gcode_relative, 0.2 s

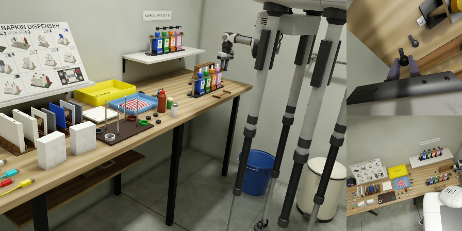R 780 -317 92, 1 0 -100, 12 99 0, 23. Base. Camera -704 1291 581, 72 -58 -38, -60 -80 8

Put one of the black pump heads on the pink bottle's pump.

G91 G1 X-13.8 Y23.8 Z34.5 A0.1 B0.2 C3.5 S0.0
